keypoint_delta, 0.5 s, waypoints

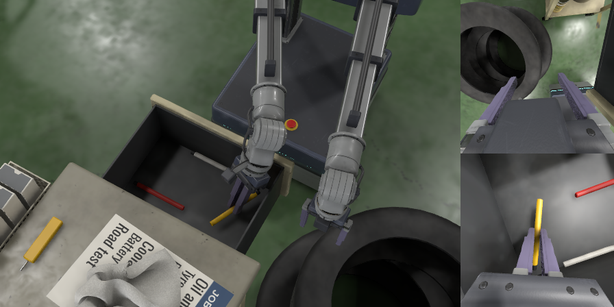R 16 1339 585, -28 92 -26, -59 5 81, 10. L 215 1357 530, 0 100 0, -87 0 49, 80. Camera 2174, 0 88 47, 100 0 0

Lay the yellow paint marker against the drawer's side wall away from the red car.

R502500500533500490533499461 L500500500499500500499500500
